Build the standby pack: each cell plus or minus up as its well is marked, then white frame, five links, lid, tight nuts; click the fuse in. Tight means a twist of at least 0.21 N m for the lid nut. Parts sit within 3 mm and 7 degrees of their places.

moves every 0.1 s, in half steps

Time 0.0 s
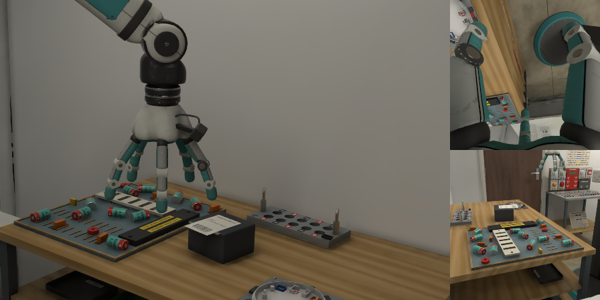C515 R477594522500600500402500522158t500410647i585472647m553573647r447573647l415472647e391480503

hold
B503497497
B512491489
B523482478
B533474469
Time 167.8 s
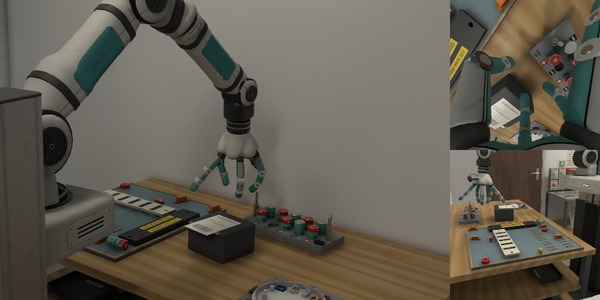C515 R512634649502599511573506432062t500461647i611464631m523532647r477532646l387463629e458515575

R446492467491424495500i502499498
R447492468491424495500
R447492468492424496500
R447492468492424499500i501500499
R446494467492426499500
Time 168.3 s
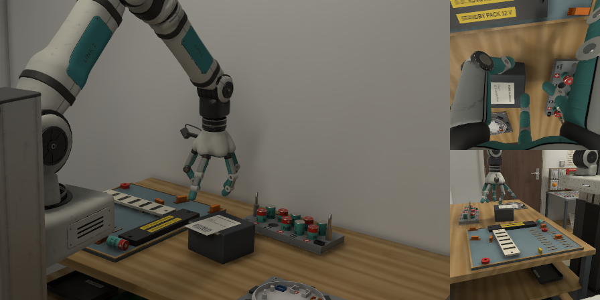C515 R497632641501600505600499498062t500461647i613463629m523532647r477532646l387463629e451507571

R446496467490426497500
R447496468491424495500
R447498468491424495500
R445500469488426494500
R445502469485426491500
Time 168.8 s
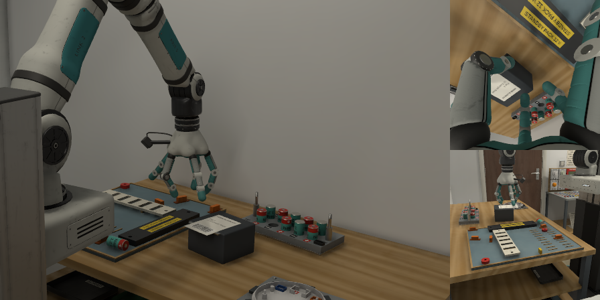C515 R482632632505600497576498565062t500461647i611464631m523532647r477532646l387463629e442502567

R447504468484426490500i502499498
R447504468483428491500
R447504468479428493500
R447504468478428495500i501500499
R447506468476428496500
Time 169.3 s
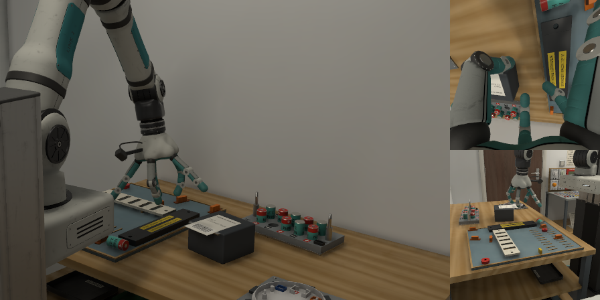C515 R468633624519597488516509598062t500461647i613463629m523532647r477532646l387463629e433498565

R447506468475430497500
R447504468473430498500
R447504468472430500500
R447506468469432499500i502499498
R447510468467434500500
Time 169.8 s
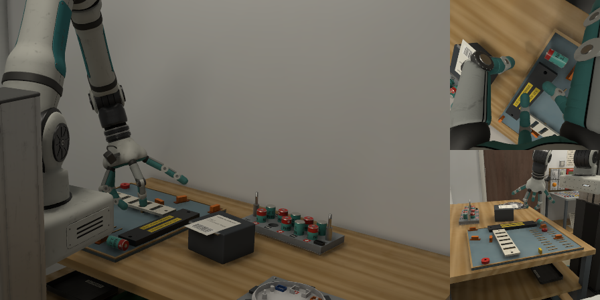C515 R453635616532593480452534581062t500461647i611464631m523532647r477532646l387463629e424497565

R450526469467438503500
R456542474470444504500
R474552483481466502500
R491552492
R500532497
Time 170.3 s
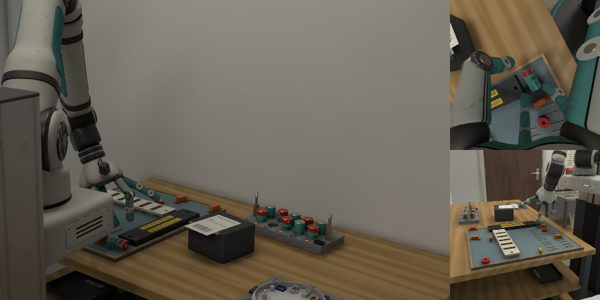C515 R444646610540588475426547547062t500461647i613463629m523532647r477532646l387463629e419503574

R502510499
hold
hold
R502512496498500501500
R502524496
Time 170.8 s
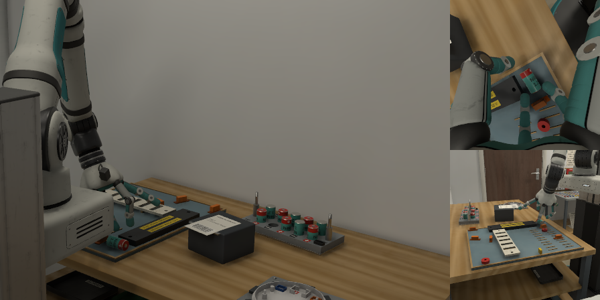C515 R444649610540588475426547548062t500461647i613463629m523532647r477532646l387463629e419504577

R502524499
R502518499
R500512497
R502510496r501500500
R502508496
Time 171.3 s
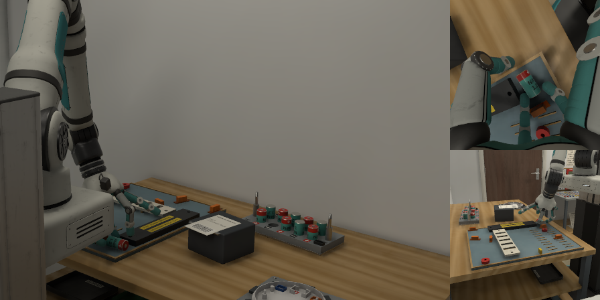C515 R444654610539588474426547547062t500461647i613463629m523532647r476532646l387463629e419507581

R500508497
R500506497
hold
R500500497
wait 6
R503500498
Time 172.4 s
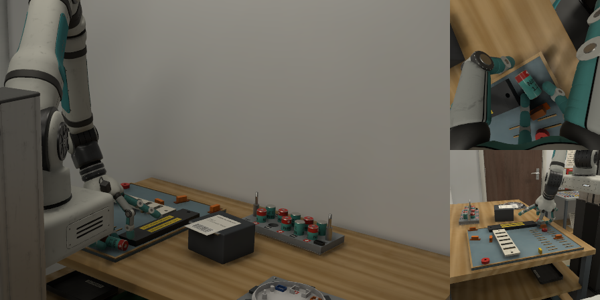C515 R444655610539588474426547547062t500461647i613463629m523532647r477532646l387463629e419508582

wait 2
R500498497
Rt500503500m499499500r500499500
R500500497t500506500m497496500r503496500
R500502497t500509500m495493500r505493500
Rt500511500m494491500r506491500
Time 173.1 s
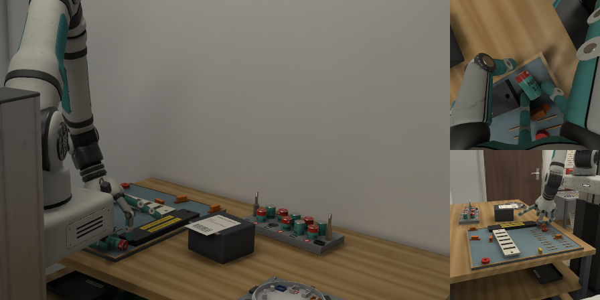C515 R445656610539588474426547547053t500467647i613463629m521529647r479529647l387463629e419509582

R500502497t500506500m494491500r506491500
Rt500505500m496496500r499501500
R502500499t500502499i499500501m497499499r502499499l501500501
R502496499t500504498i497501503m497499498r504499498l505501504
R500492497i494502505m497499498r505497498l506502505
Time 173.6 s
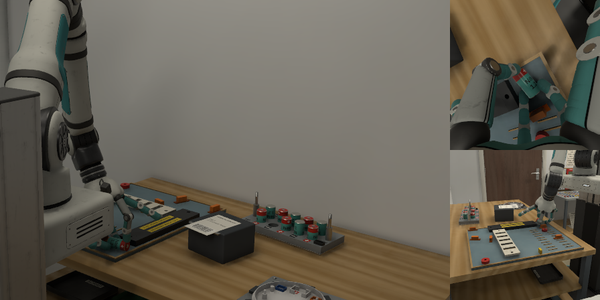C515 R445656610539588474426547547041t500475646i612463630m519523647r480524647l388464630e419509582

R500484497t500504498i494502506m496497498r506496498l506502505
R500476497t500503499i495502505l506502505
R502464496i494502505l506502504
R502454496i496502503l506502504
R502452499i498501501l506502504
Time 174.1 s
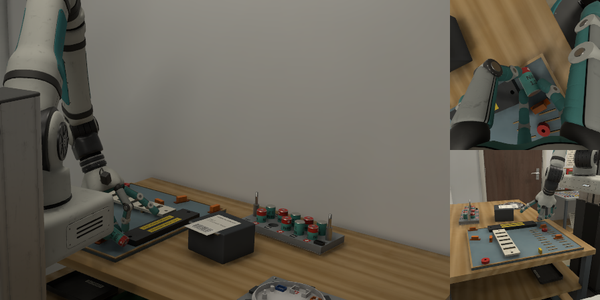C515 R445649610539588475426547547036t500479644i602467638m519521646r481522646l398467637e419504576

R502454499
R500464497
R500476497l503501502
R502488499
R502494499
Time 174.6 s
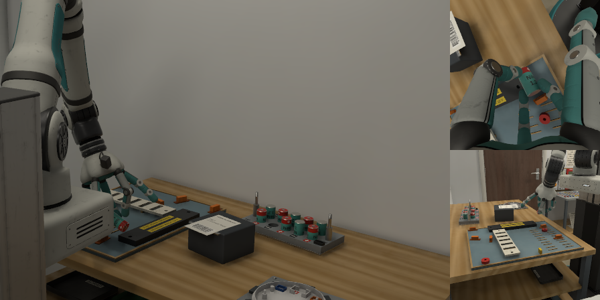C515 R445641610539588474426547547036t500480644i599468640m519521646r481522646l403468641e419500570

hold
hold
R497494500493498488500m495499499
R493490501486498476500t500499500i505498496m496499499r504499499l499500500
R491488505483500472500t500499501l498500499
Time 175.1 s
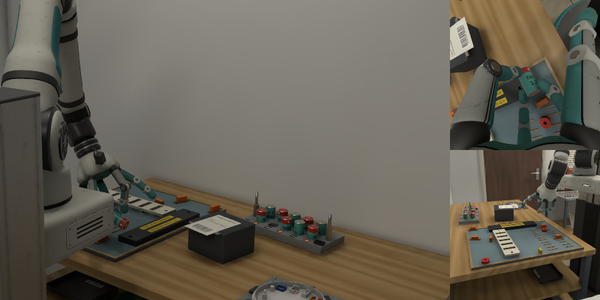C515 R444639610549581469431559543036t500479644i600468640m519521646r481522646l403468641e417502573

R494488502482500471500i506498495m496500499l497499498
R496488501482500471500i506498495r503499499l497499498
R494490502485500474500t500499500i506498495l497499498
R497494500490500485500i506498495l497499498
R500496497i506498495
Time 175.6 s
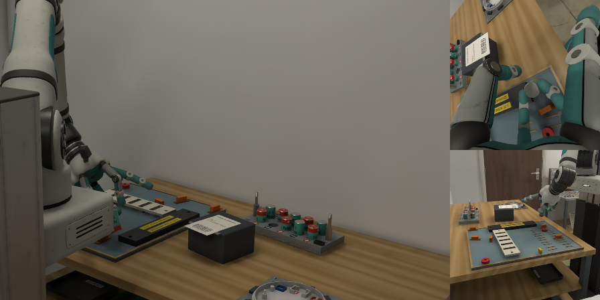C515 R443637611564565459445576534038t500478645i601467639m519522646r481522646l399467638e410510583

Rr504499499l498499499
R500498497500500500500
Ri505498496l499500499
hold
hold
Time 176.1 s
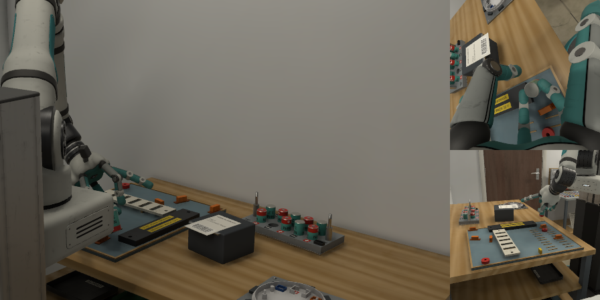C515 R443636611565564459446577534038t500478645i605466636m519522646r481522646l397467637e410510583

R513476500510508500500
R526454507523518500500t500503499i501500499m495497498r505497498l501500501
R544462514540532502500t500504499i498501501l504501503
R556482519551544503500i497501503m494496498r506496498l506502504
R564490523554550503500t500502499i497501502l507502504
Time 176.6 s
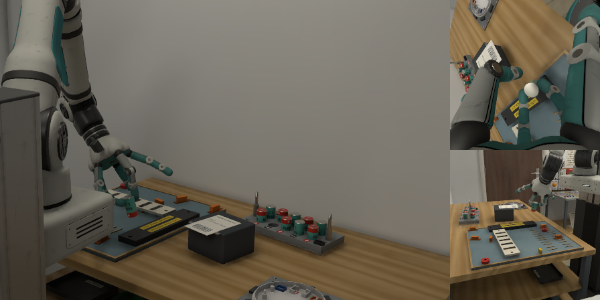C515 R453630615553578466460559570033t500481644i602467639m519520646r481521646l401468640e418503574

R564492523552554505500l507502504
R563494524549556507500i498501502l507502504
R563494524547558508500i496502503l506502503
R563494522543560509500i495502503
R563492522540562512500i498501501l503501501
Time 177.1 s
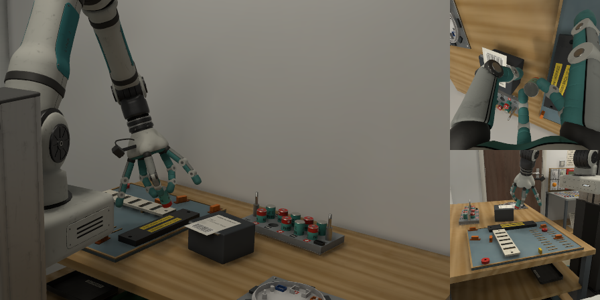C515 R470629623531593480507519598032t500482644i597469642m519519646r481520646l410471644e430499567

R564494523537564514500i499500501
R564494523534564517500i497501501l501500501
R564496523531566519500i497500501
R566496522529566520500i499500500
R566498522526568520500i497501501
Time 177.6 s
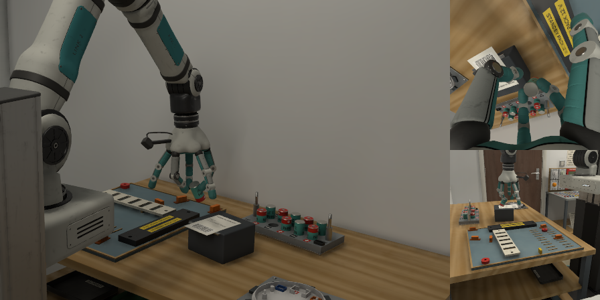C515 R487629631506600497564499577032t500482644i595469643m519519646r481520646l411471645e442501565

R564500523523568520500i496501502
R564506523521568519500
R566508522518570519500i497501502
R564508523518570519500i498501501
R564508523516570520500
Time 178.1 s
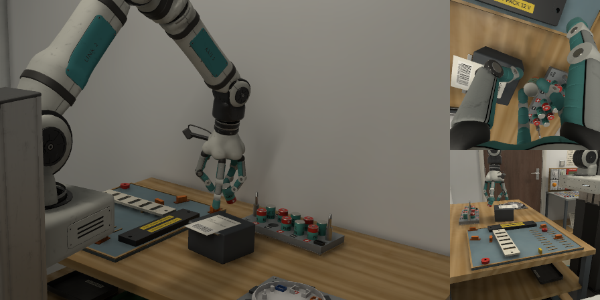C515 R504631638491598516598506521032t500482644i590471645m519519646r481520646l411471645e455507567

R564510523514568524500
R565512525514568527500
R565510525512568528500
R564510523511566530500
R564510523509566534500
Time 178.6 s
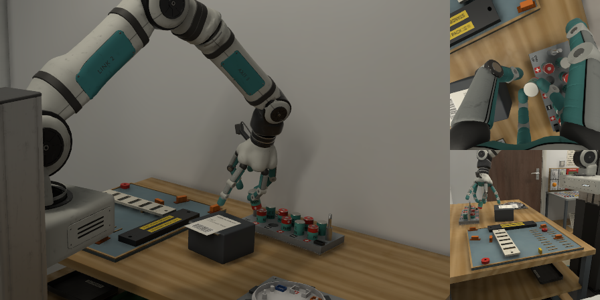C515 R522634646481592535585533460032t500482644i589471645m519519646r481520646l411471645e469518569

R563512524507564538500
R563514524507560538500
R557518521506556536500
R540530515504538528500
R519540508503520513500
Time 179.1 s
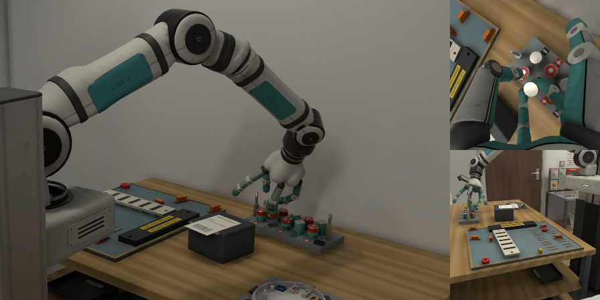C515 R536641652473583550544556430032t500482644i589471645m519519646r481520646l411471645e482534570

R504526502501508504500
R499506498
R499498498502500499500
hold
hold
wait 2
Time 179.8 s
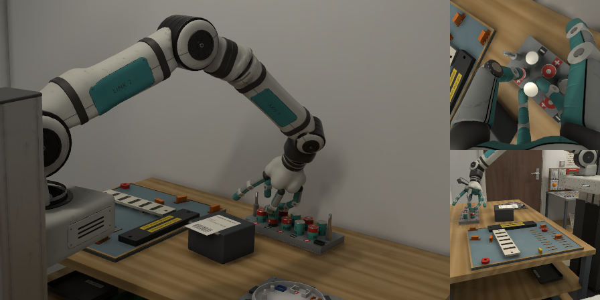C515 R537643653474582551542557429032t500482644i589471645m519519646r481520646l411471645e483536571

R496496498
hold
R497496500
hold
hold
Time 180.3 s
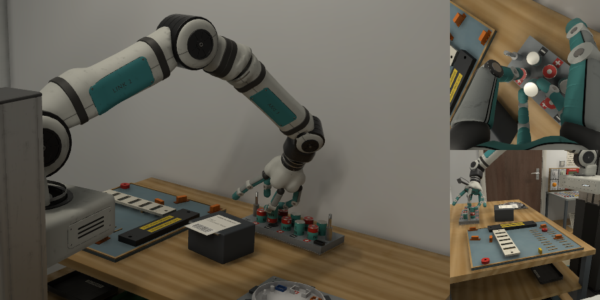C515 R536643653474582551542557429032t500482644i589471645m519519646r481520646l411471645e483536571

hold
R502500499493500501500
R503502498486498498500
R502502499
R499502498
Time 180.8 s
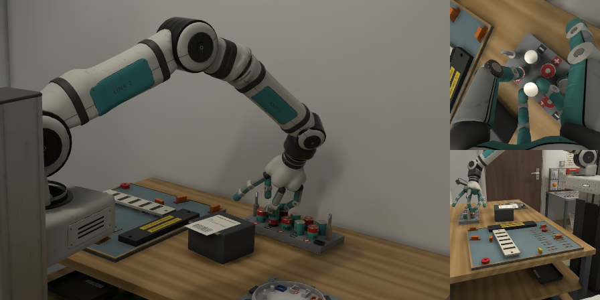C515 R537644653474585545543552426032t500482644i589471645m519519646r481520646l411471645e483538572

R496504495
R498506497
R499506498
R499506498
R499506498
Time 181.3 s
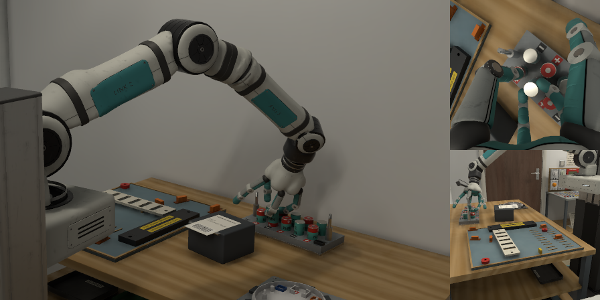C515 R537646653474585545543552426032t500482644i589471645m519519646r481520646l411471645e483539572

R499506498
hold
hold
hold
R499490498
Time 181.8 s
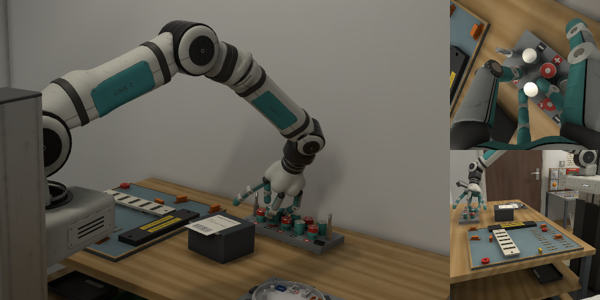C515 R537647653474585545543552426032t500482644i589471645m519519646r481520646l411471645e484539573

R499482498
R498476497
R498474497
R499476498
R500482500
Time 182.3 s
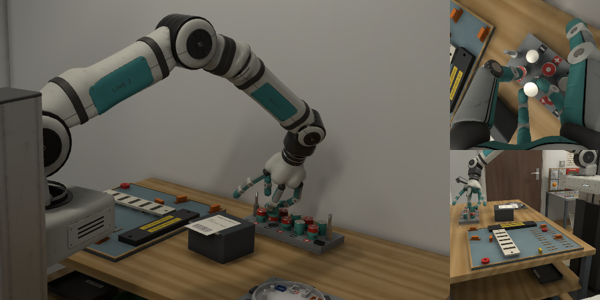C515 R537642652474585545543552426032t500482644i589471645m519519646r481520646l411471645e482536572

hold
R499496498
hold
hold
R496474495501490492500
R497454492501476482500
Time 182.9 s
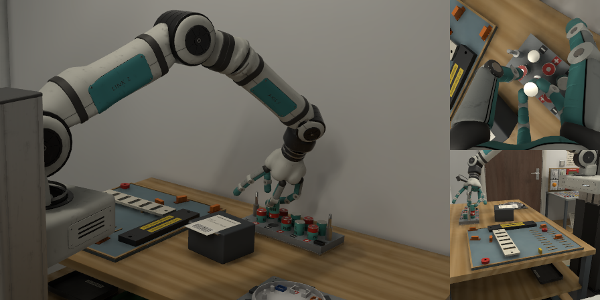C515 R537638652475586544549551429032t500482644i589471645m519519646r481520646l411471645e481534571

R493460488502460470500
R490482485502444460500
R490492485499436457500
R490494485498434458500
R492494483497434461500
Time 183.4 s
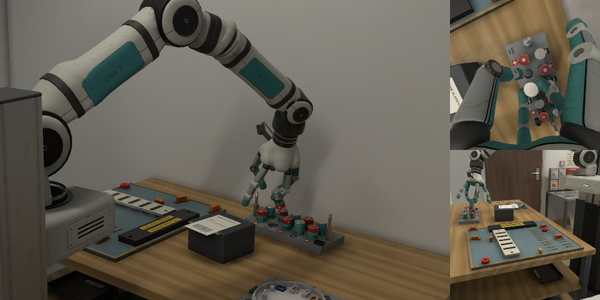C515 R535634648487593534592524470032t500482644i589471645m519519646r481520646l411471645e475525571

R491494482496434462500
R491494482491434463500
R491494482490432465500
R492494483490430467500
R490494485486432470500
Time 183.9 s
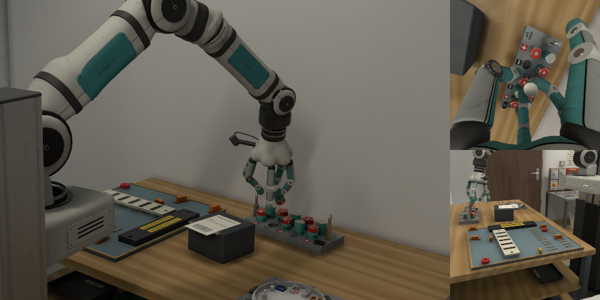C515 R534633643500598522594492534032t500482644i589471645m519519646r481520646l411471645e469519570

R492496486485432471500
R493496488483430472500
R498498491480430475500
R502500496479430476500
R504500502477430477500
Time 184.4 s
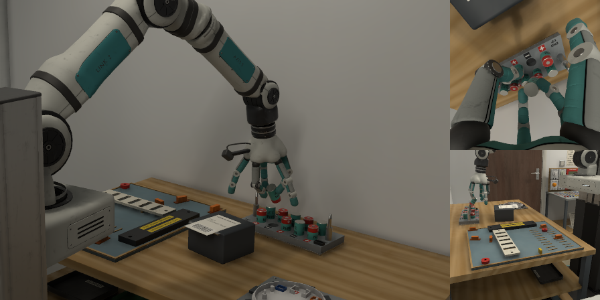C515 R533633641514599509548485586032t500482644i589471645m519519646r481520646l411471645e465517572

R507502505475432479500
R509502508472432481500
R510504510472432484500
R512502511470432485500
R510504510467432488500
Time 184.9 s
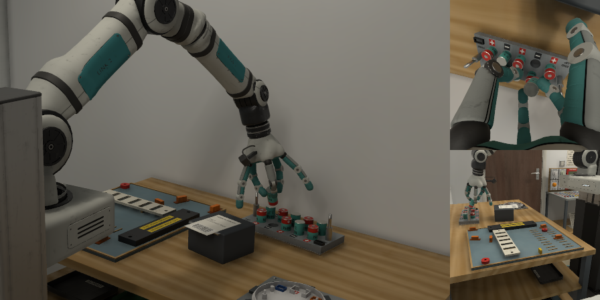C515 R537635644528596497483508598032t500482644i589471645m519519646r481520646l411471645e463521578

R510502510466432489500
R510504510464434490500
R512502508463434491500
R510504510459436494500
R510506510458438495500
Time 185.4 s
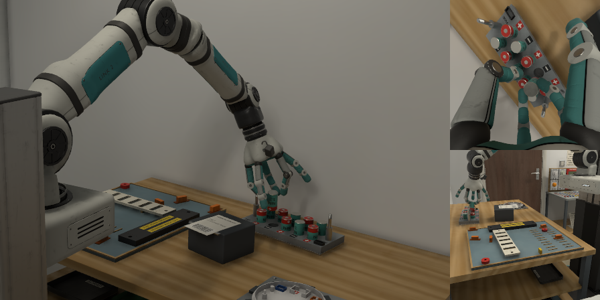C515 R540636646541590484432541561032t500482644i589471645m519519646r481520646l411471645e463527584

R510514510462442497500
R507526505473460498500
R503536500486480498500
R502526499494492499500
hold
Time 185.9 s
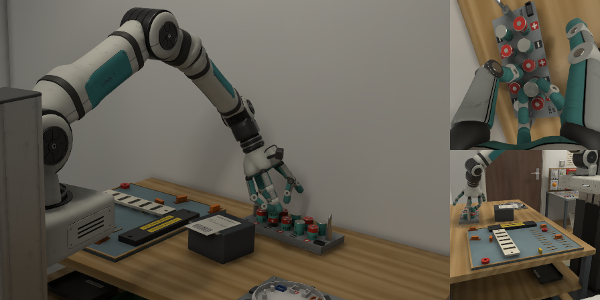C515 R542643648546586479420551532032t500482644i589471645m519519646r481520646l411471645e463535589

hold
hold
hold
R502506499
R502512499
R502510499
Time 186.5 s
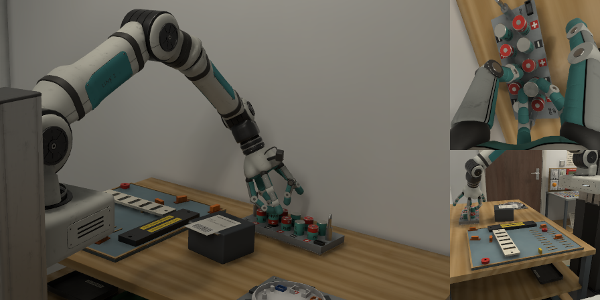C515 R542644648546586479420551533032t500482644i589471645m519519646r481520646l411471645e464536590

R500506500
R500506500497500500500
R500506500
R500508500500500500500
R499508498
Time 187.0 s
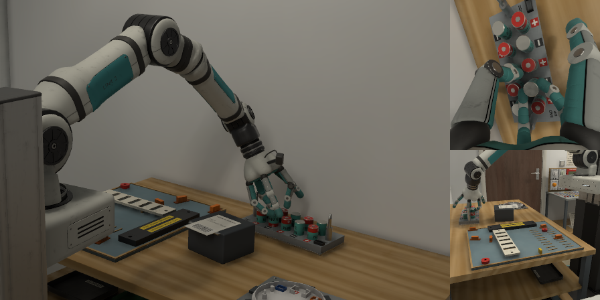C515 R542647648546586478420551532032t500482644i589471645m519519646r481520646l411471645e464538591

R499510496
R500512497
hold
R499500498
hold
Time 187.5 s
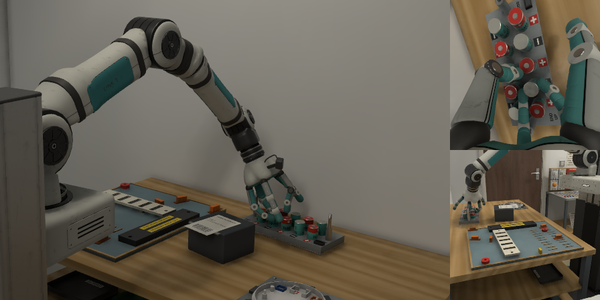C515 R542649648546586479420551532032t500482644i589471645m519519646r481520646l411471645e465539591

hold
hold
Rt500498501i501500499m496500499r504500499l499500499
R499500498t500490502i509497495m500506500r500506500l491497495
Rt500478503i519494488m506514501r494513501l481494488
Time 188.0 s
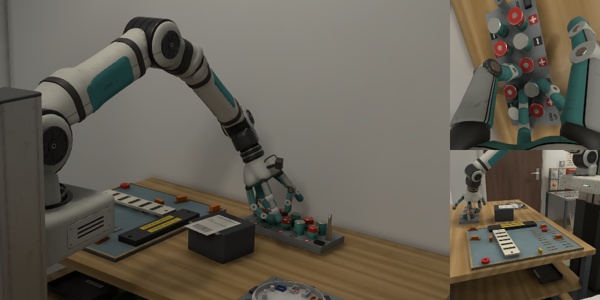C515 R542649648546586479420551532039t500476645i593470643m520522646r481522646l407469643e465539591

R500496497t500475502m508516500r492516500
Ri512496491m508515501r492516501l487496491
R498488501i509497493m504508500r493513500l491497493
R494458502r494511500
R487426503501498502500r494509500
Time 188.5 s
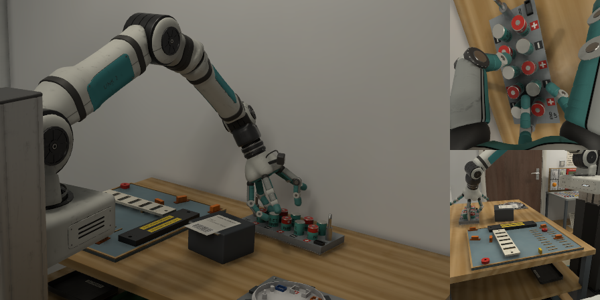C515 R543644647546586479420551532075t500454647i612464630m527538647r474537647l389464631e464537590

R451418503500488513500r494507499
R413432497499478524500m500499500r498501500l498500498
R393456493498472530500r502496500
R384476492498468532500r503495500
R380486493500464533500l497499497
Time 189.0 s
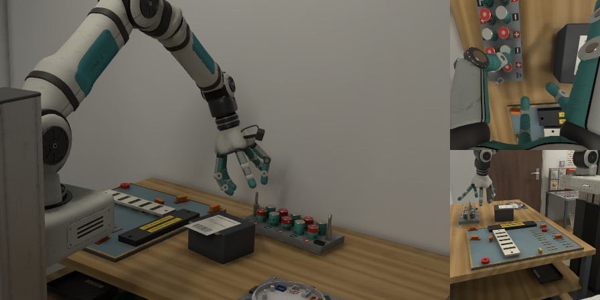C515 R516631648529595487405531510077t500454647i613463629m527537647r472539646l389464631e454519583

R378488494503464533500
R378490494505464532500
R379490499505462532500l498499498
R381494510505458529500
R384498528506456523500
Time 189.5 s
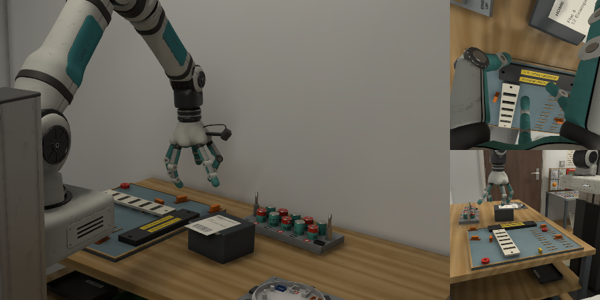C515 R483629650506600498403505474076t500454647i613463629m527537647r473538646l387463629e444508576

R394502550505456516500
R403508567503454510500
R411512581501454504500
R416512587500454503500
R419514587501456502500
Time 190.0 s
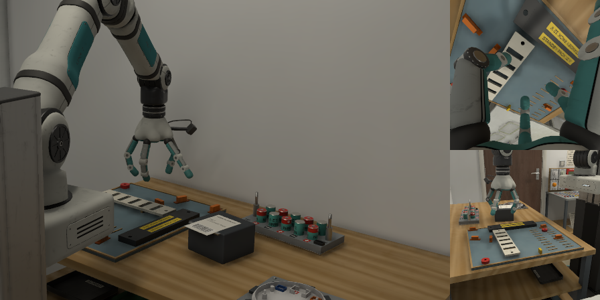C515 R457632671500600499423500436076t500454647i613463629m527537647r473538646l387463629e436514586

R422522585501458502500
R435544572501464502500
R451566554501472502500
R474570528503484500500
R493560508
